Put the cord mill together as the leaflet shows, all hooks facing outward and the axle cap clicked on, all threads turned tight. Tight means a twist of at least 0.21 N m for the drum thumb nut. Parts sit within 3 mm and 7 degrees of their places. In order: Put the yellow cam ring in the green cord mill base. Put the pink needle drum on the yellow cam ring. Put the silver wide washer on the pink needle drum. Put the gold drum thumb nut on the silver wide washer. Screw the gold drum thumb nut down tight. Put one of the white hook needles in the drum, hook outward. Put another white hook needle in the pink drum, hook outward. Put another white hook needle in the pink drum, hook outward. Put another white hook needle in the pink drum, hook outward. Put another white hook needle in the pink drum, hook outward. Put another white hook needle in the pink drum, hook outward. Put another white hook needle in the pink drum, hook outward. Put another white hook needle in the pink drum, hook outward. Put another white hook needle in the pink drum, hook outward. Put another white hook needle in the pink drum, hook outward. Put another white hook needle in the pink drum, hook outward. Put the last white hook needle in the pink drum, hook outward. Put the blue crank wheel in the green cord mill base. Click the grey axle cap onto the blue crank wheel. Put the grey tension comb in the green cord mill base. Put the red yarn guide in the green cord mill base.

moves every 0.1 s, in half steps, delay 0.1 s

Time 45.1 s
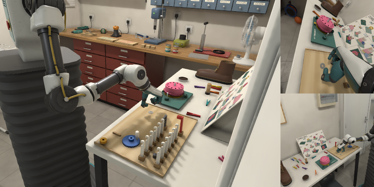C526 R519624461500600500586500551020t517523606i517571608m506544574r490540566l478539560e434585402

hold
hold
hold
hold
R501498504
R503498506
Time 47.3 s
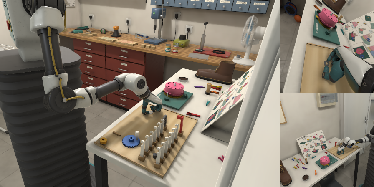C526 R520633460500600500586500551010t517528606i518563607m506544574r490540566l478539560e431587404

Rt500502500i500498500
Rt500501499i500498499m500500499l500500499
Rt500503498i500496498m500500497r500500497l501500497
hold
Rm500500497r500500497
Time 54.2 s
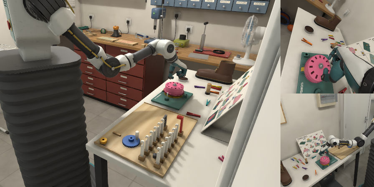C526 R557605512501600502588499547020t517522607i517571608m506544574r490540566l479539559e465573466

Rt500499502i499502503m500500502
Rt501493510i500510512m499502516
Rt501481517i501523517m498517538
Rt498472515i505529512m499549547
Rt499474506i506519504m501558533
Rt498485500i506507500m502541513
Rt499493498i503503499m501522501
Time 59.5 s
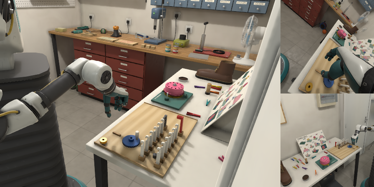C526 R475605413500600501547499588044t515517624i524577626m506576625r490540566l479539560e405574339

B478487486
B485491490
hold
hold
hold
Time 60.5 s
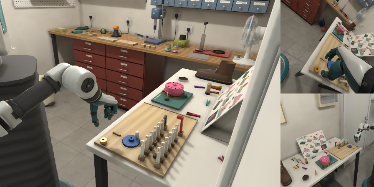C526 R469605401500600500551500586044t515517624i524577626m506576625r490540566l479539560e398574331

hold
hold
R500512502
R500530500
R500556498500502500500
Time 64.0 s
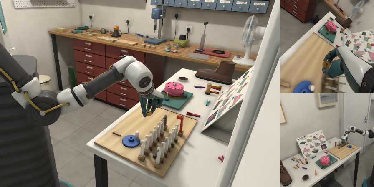C526 R518606425499600500556501583019t515529624i524562625m506564625r490543556l478542551e434578388

R569482536
R545486524
R524492512
hold
R500496500t501511497i499496499m500494498
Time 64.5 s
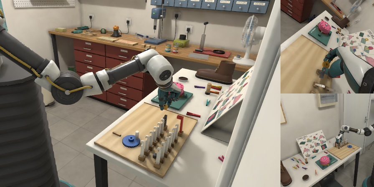C526 R531604432499600500557501582019t515529624i524563625m506564625r490543556l478542551e443569396

hold
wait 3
R496496501
hold
R496496499
hold
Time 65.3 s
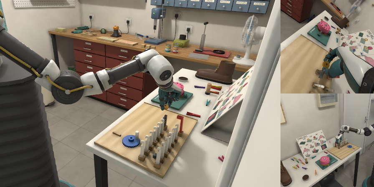C526 R531604431500600500557500582020t515529624i524563625m506564625r490543556l478542551e443569395

hold
hold
B502500502
B508501507
B516502515
B524504523
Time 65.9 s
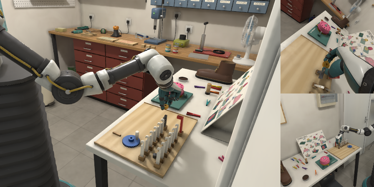C526 R532604434500600500556500583020t515529624i524563625m506564625r490543556l478542551e446569399

B532505530
B538507536
B543507540
B545508543
B545508543
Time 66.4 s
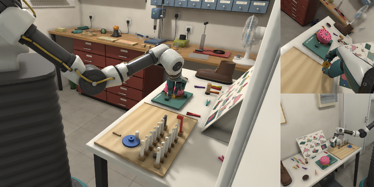C526 R546604465500600500546500589020t515529624i524563625m506564625r490543556l478542551e465569421

B544508542
B542507540
B537506535
B531505529
B524504523
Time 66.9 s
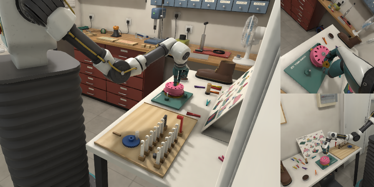C526 R556604503500600500533500594020t515529624i524563625m506564625r490543556l478542551e481569446

B516502515
hold
hold
hold
hold
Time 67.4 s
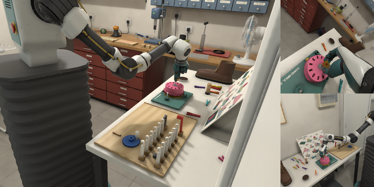C526 R557604512500600500529500596020t515529624i524563625m506564625r490543556l478542551e484570451

hold
hold
hold
hold
hold
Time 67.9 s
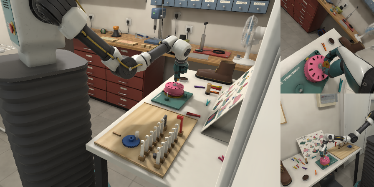C526 R557604513500600500529500596020t515529624i524563625m506564625r490543556l478542551e484569452

R489500498502500498500
R486506500
R488512500
R494512501500500498500
R496512501
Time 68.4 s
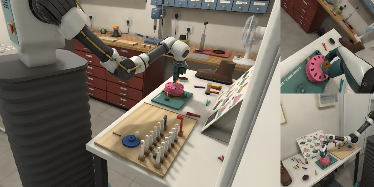C526 R556606512501600501529499596020t515529624i524563625m506564625r490543556l478542551e482571451

R496510501
R498506500
hold
R498498500
hold
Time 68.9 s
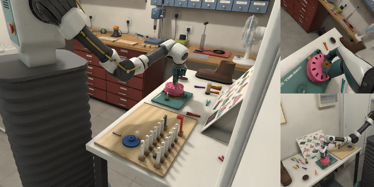C526 R556609512501600500529499596020t515529624i524563625m506564625r490543556l478542551e482571451

hold
R496498501
R496500501t500508498i499496499m500495498
R496502499t500503499i500499499m500498499
Rt500499500i500501500m500501500
Rt500497500i500503500m500503500
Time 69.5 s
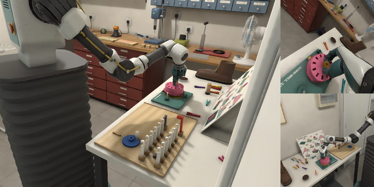C526 R556610513501600501529499596021t515528624i524564625m506565625r490543556l478542551e481572451

R496498499t500495500i500505500m500505500
Rt500490500i500511500m500510500r500498504l500498504
Rt500493500i500509500r500499503l500499503
Rm500505500r500498507l501498506
R498496502i500501500r500499504
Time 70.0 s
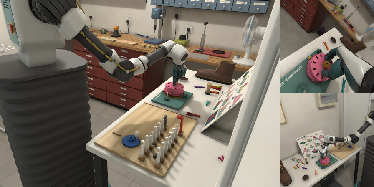C526 R556610512501600500529499596041t515519624i524575625m506575626r490542560l478540554e481572450

R507496505r500500504l500500503
R516494509500502500500r500500502l500500502
R524494512498502502500r500500502l500500502
R527496514
R517496513r500500502
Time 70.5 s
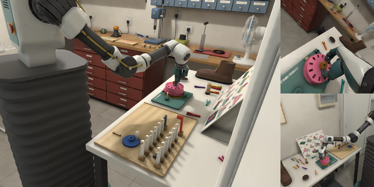C526 R560610515500600500530500595041t515519624i524575625m506575626r490541565l478540559e485566454

R498496513r500499501
R483496509r500499501
R478496502
R475496498
R474496503t505503500
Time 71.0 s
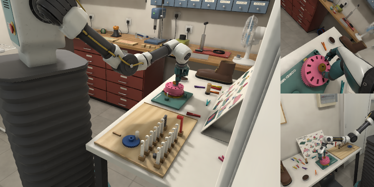C526 R559610515500600500530500595043t511517624i524575625m506575626r490540566l478540559e484567454

R475498508t506503500
R476496514t507504500
R481496520t507505500
R486498523t505507500
R494498523t503508500
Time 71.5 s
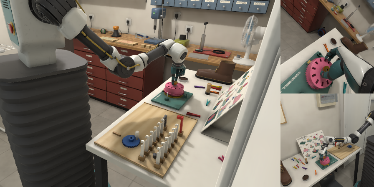C526 R555610518500600500530500595045t518515625i524575625m506575626r490540566l478540559e481569456

R502496524t501508500
R510494521t499505499
R515496514t497503499
R519496505t496501499
R522496498t495499500
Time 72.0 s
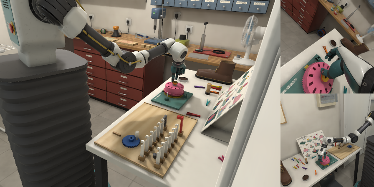C526 R557610523500600500530500595035t520525624i524575625m506575626r490540566l478540559e484564460

R521496490t494497500
R519498482t493495501
R512500476t493492501
R505500471t494490501
R493502471t496488501
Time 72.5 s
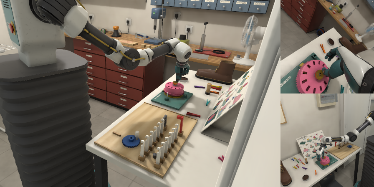C526 R562609520500600500530500595033t513527623i524575625m506575626r490540566l478540559e487562459

R485500474t499486502
R476500482t502488501
R476498488t504492501
R477498496t504500500
R478498502t503504500
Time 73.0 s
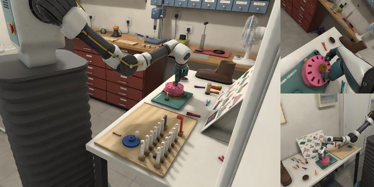C526 R558610516500600500530500595047t513513625i524575625m506575626r490540566l478540559e484568454

R479498508t502506500
R482496511
R485496517t502506500
R487496521t502507499
R494496525t503509499
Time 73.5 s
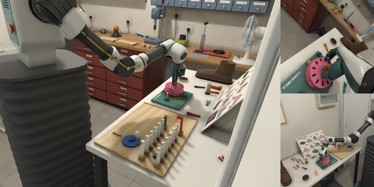C526 R555610518500600500530500595047t515513625i524575625m506575626r490540566l478540559e481569456

R501496526t502510499
R510494523t500510499
R517494515t498509499
R521496506t497506499
R524496500t495504499
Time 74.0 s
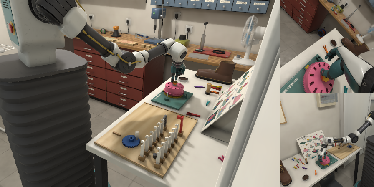C526 R557610523500600500530500595036t519524624i524575625m506575626r490540566l478540559e483564460

R525496490t494500500
R521496482t493497500
R514498475t494494501
R503498473t495491501
R495500472t496489502
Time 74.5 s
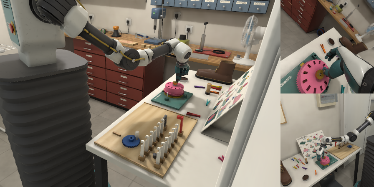C526 R562610520500600500530500595031t513529623i524575625m506575626r490540566l478540559e487562459

R487500474t499486502
R480500479t502486502
R475500486t504488501
R475498496t506493501
R478498502t505498500
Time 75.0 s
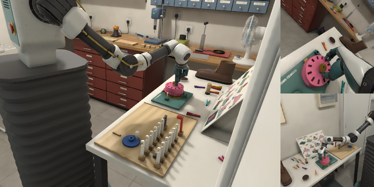C526 R558610516500600500530500595048t512512625i524575625m506575626r490540566l478540559e483568454

R481498507t504502500
R482498511t501506500
R484496515t500506500
R489496518t500507500
R496496521t500508499
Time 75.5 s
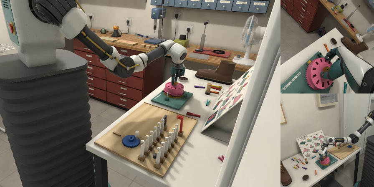C526 R554610519500600500530500595046t516514625i524575625m506575626r490540566l478540559e481569456

R502496522t499507499
R510494521t498508499
R517494517
R516494509t496507499
Rt494504499
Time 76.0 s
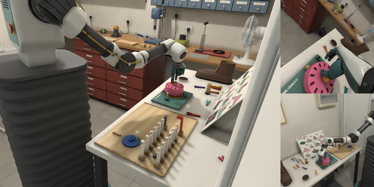C526 R556610523500600500531500595038t519522624i524575625m506575626r490540566l478540559e483565460

hold
R501496496t494499500
Rt494497500
Rt494496500
Rt494494500
